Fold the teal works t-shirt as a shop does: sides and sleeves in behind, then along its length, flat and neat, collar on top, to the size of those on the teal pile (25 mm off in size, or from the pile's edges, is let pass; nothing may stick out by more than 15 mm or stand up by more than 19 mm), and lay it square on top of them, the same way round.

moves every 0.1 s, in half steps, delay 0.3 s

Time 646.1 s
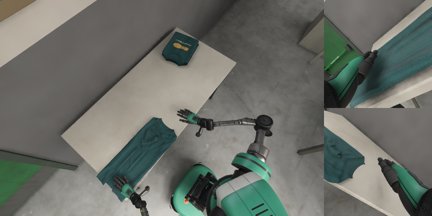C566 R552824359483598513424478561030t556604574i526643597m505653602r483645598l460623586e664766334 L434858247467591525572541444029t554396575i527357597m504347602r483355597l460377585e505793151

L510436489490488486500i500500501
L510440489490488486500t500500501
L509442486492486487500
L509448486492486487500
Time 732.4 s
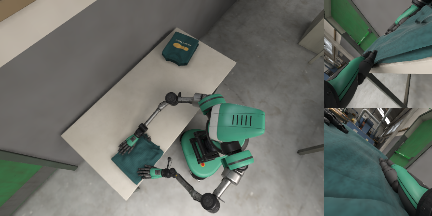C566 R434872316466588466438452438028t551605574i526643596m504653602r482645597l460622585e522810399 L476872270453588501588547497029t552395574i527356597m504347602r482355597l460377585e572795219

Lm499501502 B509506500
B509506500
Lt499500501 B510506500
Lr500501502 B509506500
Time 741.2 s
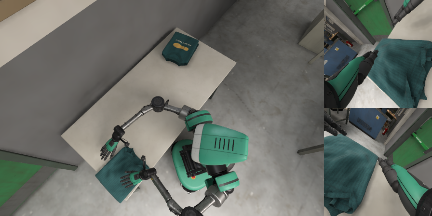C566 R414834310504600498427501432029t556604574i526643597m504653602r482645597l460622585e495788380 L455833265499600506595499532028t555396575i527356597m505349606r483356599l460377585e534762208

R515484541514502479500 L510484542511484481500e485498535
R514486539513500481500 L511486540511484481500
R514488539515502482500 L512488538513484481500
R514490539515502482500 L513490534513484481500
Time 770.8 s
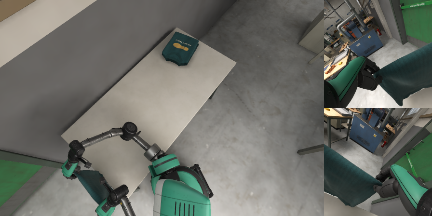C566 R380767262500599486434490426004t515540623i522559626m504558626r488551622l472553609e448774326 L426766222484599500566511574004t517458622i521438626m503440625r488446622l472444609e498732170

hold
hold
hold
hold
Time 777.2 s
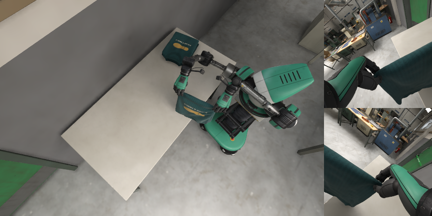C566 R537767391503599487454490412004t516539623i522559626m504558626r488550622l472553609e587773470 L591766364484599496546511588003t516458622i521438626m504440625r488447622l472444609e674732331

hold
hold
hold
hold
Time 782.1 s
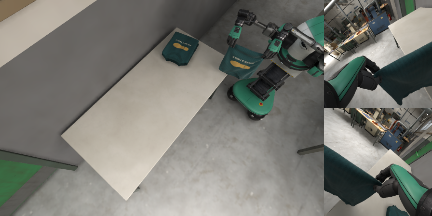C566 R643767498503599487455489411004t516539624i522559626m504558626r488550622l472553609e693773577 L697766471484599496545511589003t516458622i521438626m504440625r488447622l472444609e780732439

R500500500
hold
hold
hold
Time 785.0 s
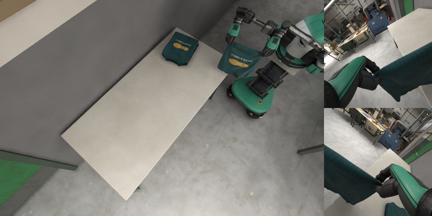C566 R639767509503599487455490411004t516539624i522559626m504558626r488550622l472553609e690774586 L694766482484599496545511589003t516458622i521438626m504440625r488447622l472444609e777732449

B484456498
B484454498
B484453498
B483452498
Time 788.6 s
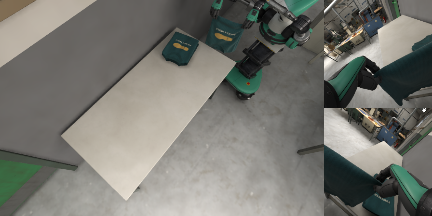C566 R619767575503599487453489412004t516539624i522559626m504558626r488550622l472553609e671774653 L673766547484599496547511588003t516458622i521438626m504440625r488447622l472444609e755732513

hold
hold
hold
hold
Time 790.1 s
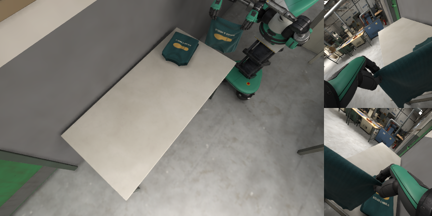C566 R616766571500599483452485414004t516539624i522559626m504558626r488550622l472553609e670773651 L669765543482598493548515586003t516458622i521438626m504440625r488447622l472444609e755732512

R480496474494504504500 L480496474492504504500
R478492473492504505500 L478494473492504505500
R479492471491504507500 L477494470492504505500
R477494468491504507500 L475492468492504505500e494510487
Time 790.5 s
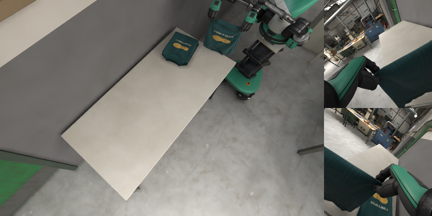C566 R612765566497598479450481415004t516539624i522559626m504558626r488550622l472553609e668773647 L665765538480597489550520584003t517458622i521438626m504440625r488447622l472444609e753735510

R475494468492504505500 L476492466492504505500e490518481
R474494465492504505500 L474494465491504507500
R474496465491504507500 L472496465491504507500
R474494465491504507500 L472496465491504507500
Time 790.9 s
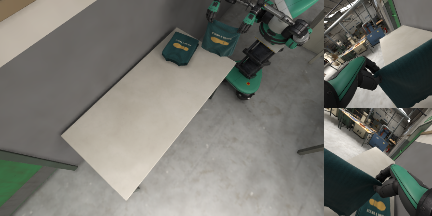C566 R606764559492596473449473418004t516539623i522559626m504558626r488550622l472553609e667773643 L660763531476596484551527582003t517457622i521438626m504440625r488447622l472444609e752737507

R474494467491506507500 L472494465491504507500
R472494465491506507500 L473494463491504507500
R472496465489504507500e495496479 L473496463491504507500
R473496463488504509500 L471496462489504507500
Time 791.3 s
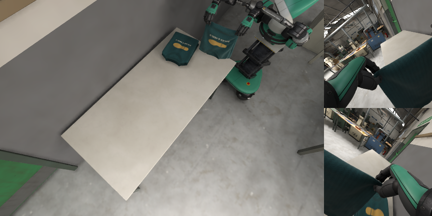C566 R600763552487594468448466422004t516539623i522559626m504558626r488550622l472553609e665773638 L653762523471593478552535578003t517457622i521438626m504440625r488447622l472444609e751739505

R473494463490504509500 L471496462489504507500
R472496465491506507500 L472496465491504507500
R472496465491506507500 L472496465491504507500
R472496465491504507500 L473498463491504507500e499504496
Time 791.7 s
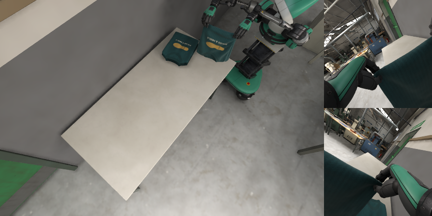C566 R594762543481591462448458426004t516540623i522559626m504558626r488550622l472553609e664772633 L647762514466590473553542574003t517457622i521438626m504440625r488447622l472444609e751741503

R474496465491504507500 L472496465491504507500
R476496466491504507500 L474496465491504507500
R475496468493506508500 L475496468492504505500
R475496468493506508500 L477498468494504506500
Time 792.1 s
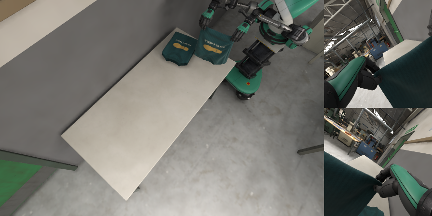C566 R588762536476587457447451430004t515540623i522559626m504558626r488550622l472553609e663773626 L641761506461586468553549569003t517457622i521438627m504440625r488447622l472444609e750742502

R477496468491504507500 L477498468494504506500
R479496471491504507500 L477498468493504508500
R480498474494504506500 L479498471494504506500
R481498476494504506500 L482498474494504506500
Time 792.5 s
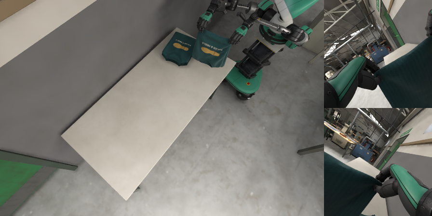C566 R582761528470583453448445435004t515540623i522559626m504558626r488550622l472553609e663773619 L635761499457583465552555565003t517457622i521438627m504440625r488447622l472444609e749745500

R483498477494504506500 L483498477494504506500e498502499
R485498477495502507500 L485496477494502504500
R486498480496502505500 L486496480494502504500
R487498483496502505500 L486498484496502505500
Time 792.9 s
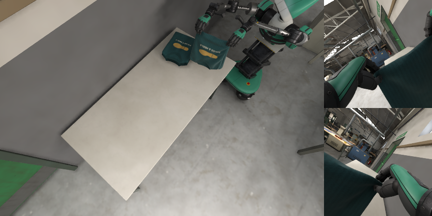C566 R578761522465579450448439440004t515540623i522559626m504559626r488550622l472553609e663773613 L630760492452579462552561560003t517457622i521438627m504440625r488447622l472444609e748746499

R488498485496504505500 L490500486
R491498490 L493500489497502503500
R495498492497502501500 L495498492
R497496497497500501500
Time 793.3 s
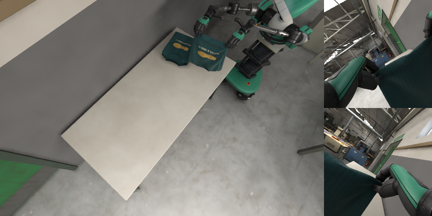C566 R575761519462577449449437442004t515540623i522559626m504559626r488550622l472553609e664773608 L627760489450577461551563559003t517457622i521438627m504440625r488447622l472444609e747748499

L500498500
R502498501
hold
hold
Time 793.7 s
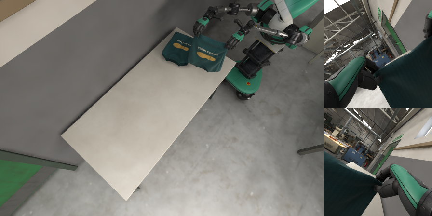C566 R574761518461576448449436443004t515540623i522559626m504559626r488550622l472553609e664772606 L627760488449576460551564557003t517457622i521438627m504440625r488447622l472444609e747748499

hold
hold
hold
R501496503
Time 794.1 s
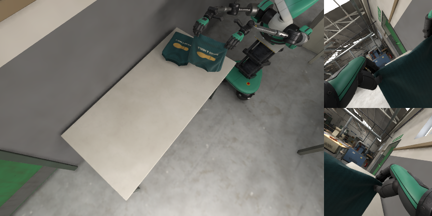C566 R574761518461576448450436442004t515540623i522559626m504559626r488550622l472553609e664772606 L627760488449576460551564557003t517457622i521438627m504440625r488447622l472444609e747748499

hold
hold
hold
hold
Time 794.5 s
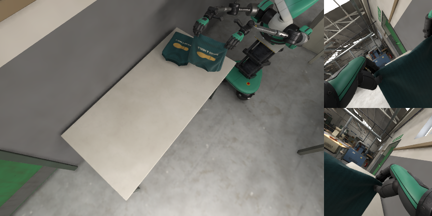C566 R574761518461576448449436443004t515540623i522559626m504559626r488550622l472553609e664772606 L627760488449576460551564557003t517457622i521438627m504440625r488447622l472444609e747748499

hold
hold
hold
hold
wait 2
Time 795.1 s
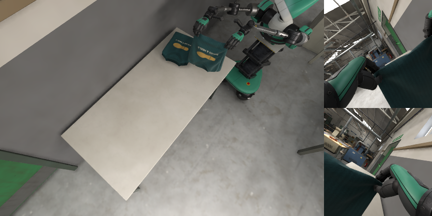C566 R574761518461576448449436443004t515540623i522559626m504559626r488550622l472553609e664772606 L627760488449576460551564557003t517457622i521438627m504440625r488447622l472444609e747748499

B501498500
B505493501
B510485503
B516476505
B521468507
B526461508
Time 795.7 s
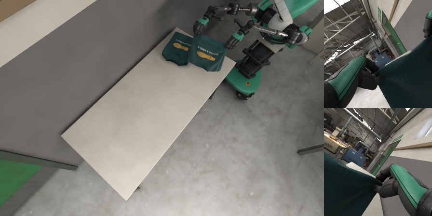C566 R572760518461576448450435442004t515540623i522559626m504559626r488550622l472553609e661772607 L625760488449576460550564558003t517457622i521438627m504440625r488447622l472444609e744748500

B529456509
B532452510
B534450511
B535449511
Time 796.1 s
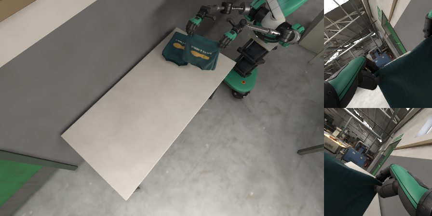C566 R555761520463576448451436441004t515540623i522559626m504559626r488550622l472553609e642772610 L608760491450576459549564559003t517457622i521438627m504440625r488447622l472444609e728748505

B535449511
B533450511
B531453510
B528458509
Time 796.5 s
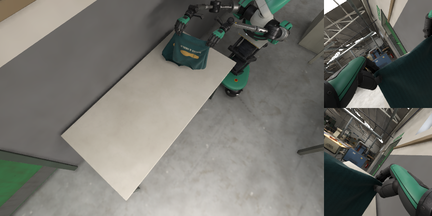C566 R532761521464576446453436440004t515540623i522559626m504559626r488550622l472553609e617772614 L586760494451576457547564560003t517457622i521438627m504440625r488447622l472444609e706748512

B524464507
B519471506
B514479504
B509488503
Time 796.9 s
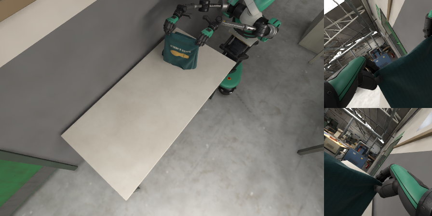C566 R513761522466576445454436438004t515540623i522559626m504559626r488550622l472553609e596772617 L568760497453576456546564562003t517457622i521438627m504440625r488447622l472444609e687748517

hold
hold
hold
hold
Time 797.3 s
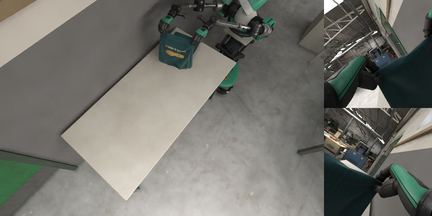C566 R506761522467576445455436438004t515540623i522559626m504559626r488550622l472553609e588772618 L562760497453576456545564562003t517457622i521438627m504440625r488447622l472444609e681748519

hold
hold
hold
hold
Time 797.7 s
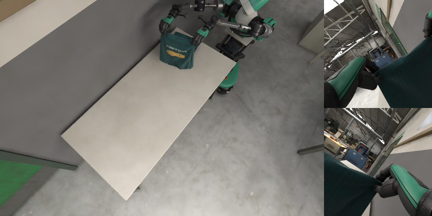C566 R508761521466576445455436438004t515540623i522559626m504559626r488550622l472553609e589772618 L563760497453576456545564562003t517457622i521438627m504440625r488447622l472444609e681748519

hold
hold
hold
hold
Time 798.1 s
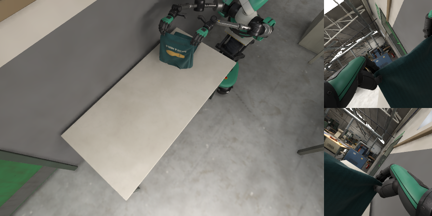C566 R508761521466576445455436438004t515540623i522559626m504559626r488550622l472553609e589772618 L563760497453576456545564562003t517457622i521438627m504440625r488447622l472444609e681748519

hold
hold
hold
hold
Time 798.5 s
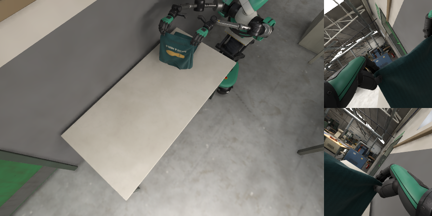C566 R507761521466576445455436438004t515540623i522559626m504559626r488550622l472553609e589772618 L562760497453576456545564562003t517457622i521438627m504440625r488447622l472444609e681748519

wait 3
R499500504 L497500501
R494502504 L493502502
R492506505497502501500 L490506505497502501500
R492506505 L490506505
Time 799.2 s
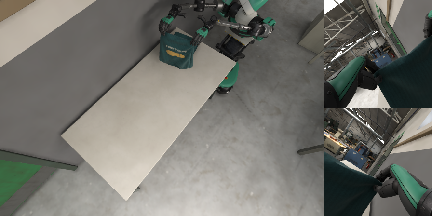C566 R507761521466576445455436438004t515540623i522559626m504559626r488550622l472553609e589772618 L563760497453576456545564562003t517457622i521438627m504440625r488447622l472444609e681749519

R488508509497502501500 L488508504497502503500
R488508509497502501500 L488508504
R488510509497502503500 L485510505497502503500e487520500
R486510510497502503500 L485510505e487522500
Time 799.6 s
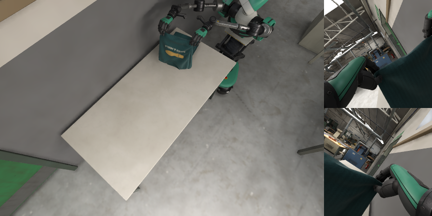C566 R505762522465576444455435439004t515540623i522559626m504559626r488550622l472553609e588773618 L560761497452575455545565561003t517457622i521438627m504440625r488447622l472444609e679750520

R486512510497502501500 L485512505497502501500e487520502
R488514510497502501500 L485512507497504503500e487520500
R488514510497502503500 L485514507e489522500
R488518510497502503500 L487516508497502503500e489522500
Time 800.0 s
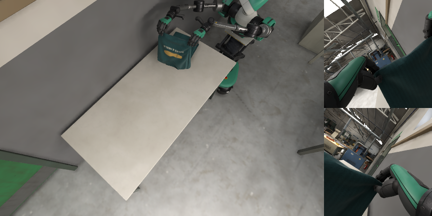C566 R502765524463574444455433441004t515540623i522559626m504559626r488550622l472553609e588776619 L557764498450574454545567559003t517457622i521438627m504440625r488447622l472444609e676754520

R488518510497502501500 L487518508e488520504
R488520510497502501500 L485520507497502503500e488520504
R488522510497502501500 L485522507e488524504
R488520510497502503500 L487522506497502501500e489524500
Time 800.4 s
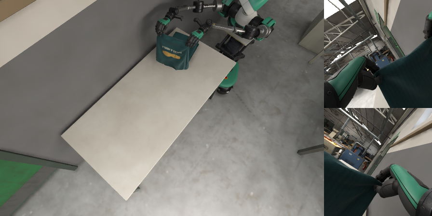C566 R499768526462572443455431443004t515540623i522559626m504559626r488550622l472553609e587778621 L553767499448572454545569557003t517457622i521438627m504440625r488447622l472444609e674759521

R490522509 L491522507497502501500e491522501
R493520508 L494522506e492520499
R497520509497502501500 L497520508499500504500e497516497
R500522511497502503500 L500522511499500504500e498516495
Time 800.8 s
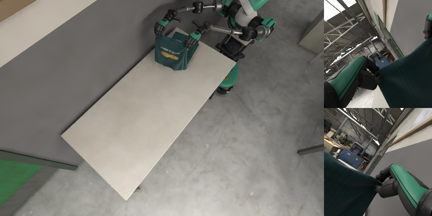C566 R497773528460571442455430445004t515540623i522559626m504559626r488550622l472553609e586782623 L550772501447571454545570555003t517457621i521438627m504440625r488447622l472444609e671763521

R505518515 L503518514e501516492
R507516517 L505518515497502501500e502514488
R508512518 L508512513e502514488
R510512514 L509510516e502514490
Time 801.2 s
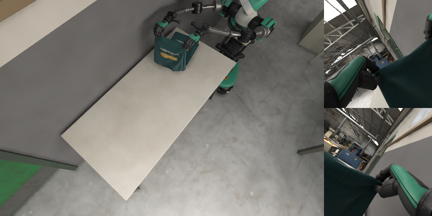C566 R496778530458570442456428446004t515540623i522559626m504559626r488550622l472553609e585785627 L549777503445569453544571554003t517457621i521438627m504440625r488447622l472444609e671767520

R510504514 L509504516e500510494
R509506516 L509506516e500512494
R510502514 L510502514e498510495
R508504513 L508504513e499510496
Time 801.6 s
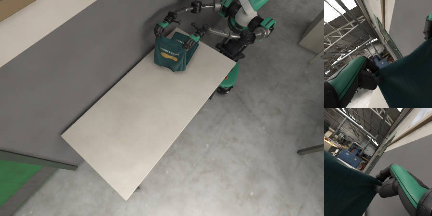C566 R497780533458570442456428446004t515540623i522559626m504559626r488550622l472553609e585787633 L551780506445569453544572553003t517457621i521438627m504440625r488447622l472444609e671770518

R505498508 Le501504498
L503500503
hold
hold
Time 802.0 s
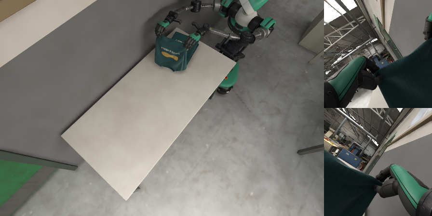C566 R499782536458570442456428446004t515540623i522559626m504559626r488550622l472553609e585788637 L552781508445569453544572553003t517457621i521438627m504440625r488447622l472444609e671771517

hold
hold
hold
hold
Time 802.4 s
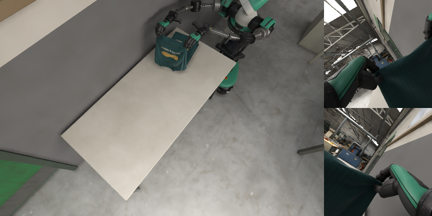C566 R499782536458570442456428446004t515540623i522559626m504559626r488550622l472553609e585788637 L552781508445569453544572553003t517457621i521438627m504440625r488447622l472444609e672771517

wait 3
B496498500
B485493500
B471487501
R506490513497500501500 B459483501
B454481501
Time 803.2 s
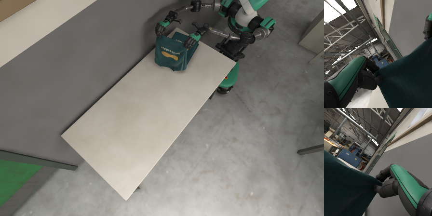C566 R499782537459570442455429446004t515540623i522559626m504559626r488550622l472553609e585788640 L553782509445569453545572554003t517457621i521438627m504440625r488447622l472444609e673771519

B456481501
B465485501
B478491501
hold
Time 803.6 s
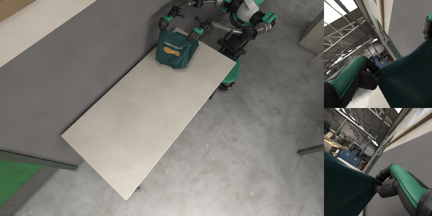C566 R509780557458569441456428447004t515540623i522559626m504559626r488550622l472553609e594788657 L563780529445568452544573553003t517457621i521438627m504440625r488447622l472444609e681771537

R498504489
hold
hold
hold
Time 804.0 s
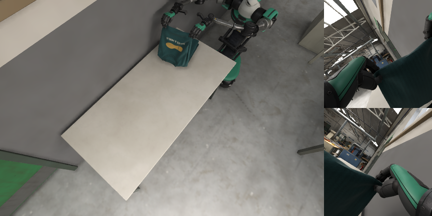C566 R511781561459569441456428446004t515540623i522559626m504559626r488550622l472553609e596788662 L565781534445569452544572553003t517457621i521438627m504440625r488447622l472444609e684771542

hold
hold
hold
hold
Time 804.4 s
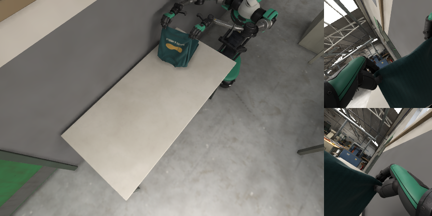C566 R511781561459569441456428446004t515540623i522559626m504559626r488550622l472553609e596788662 L565780534445569452544572553003t517457621i521438627m504440625r488447622l472444609e684771542

hold
hold
hold
hold
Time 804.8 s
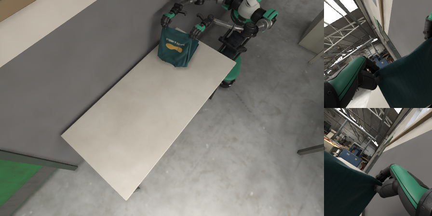C566 R511781561459569441456428446004t515540623i522559626m504559626r488550622l472553609e596788662 L564781533445569452544572553003t517457621i521438627m504440625r488447622l472444609e684771542

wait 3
R505502508 L506502506
R510506514 L508504513
R510508519 L511506517
R510508519 L512508519
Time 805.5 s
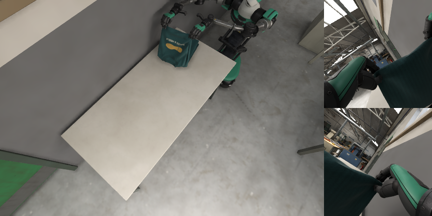C566 R511781561459569441456428446004t515540623i522559626m504559626r488550622l472553609e596788663 L565781533445569452544572553003t517457621i521438627m504440625r488447622l472444609e684771542

R512508521499500502500 L512508519499500502500
R513510522 L512510519
R515512523 L513510522
R515512524498500499500 L515512524498500499500
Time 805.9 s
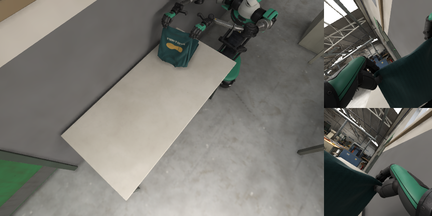C566 R513783565458569441456428446004t515540623i522559626m504559626r488550622l472553609e596789669 L567783537445569452544572553003t517457621i521438627m504440625r488447622l472444609e684772541

R515512524497500501500 L515514524e499518496
R516516525 L515516524499500502500e500524494
R516516525 L516518525499500502500
R516520527 L516518527
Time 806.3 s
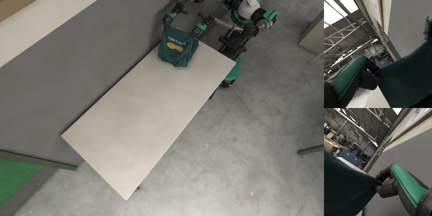C566 R516786570458568440456427447004t515540623i522559626m504559626r488550622l472553609e597791676 L569785542445568452544573553003t517457621i521438627m504440625r488447622l472444609e685774540

R516520527 L516520527
R518522528 L515522529
R518522528497500501500 L515524529499500502500
R516524525 L517524530
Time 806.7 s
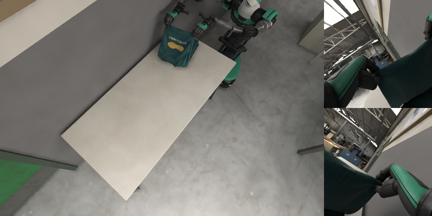C566 R519790575457568440457427447004t515540623i522559626m504559626r488550622l472553609e599792684 L572789547444567452543574552003t517457621i521438627m504440625r488447622l472444609e685777540

R516526525 L518524528497500501500e496530501
R518524528 L516524525
R518526528497500501500 L516528527
R516526525 L516526527497500501500
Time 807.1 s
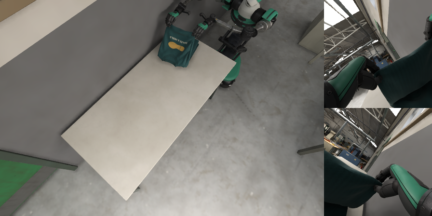C566 R522795581457567440457426448004t515540623i522559626m504559626r488550622l472553609e602794691 L576794553443566451542574552003t517457621i521438627m504440625r488447622l472444609e684781540

R516530525497498501500 L516528527e496526505
R516528525 L515528524497500501500e498536506
R516528525499500502500 L515530524499500502500
R515528523499500504500 L517530523499500504500
